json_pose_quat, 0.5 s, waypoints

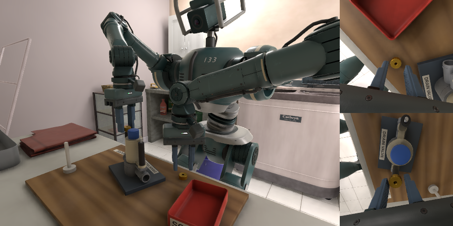R 415 -45 953, 1 0 -100, 99 17 1, 31. L 344 127 858, -1 -1 -100, 73 -68 0, 32. Base. Camera 714 437 1125, -70 -68 -23, -70 72 0
{"right": {"position": [0.415, -0.045, 0.953], "rotation": [0.002, 0.646, 0.764, 0.002], "gripper": 0.031}, "left": {"position": [0.344, 0.127, 0.858], "rotation": [0.002, 0.916, 0.400, -0.005], "gripper": 0.032}, "base": [0.000, 0.000, 0.000]}

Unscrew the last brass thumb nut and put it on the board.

{"right": {"position": [0.414, -0.045, 0.953], "rotation": [0.003, 0.645, 0.764, 0.002], "gripper": 0.000}}
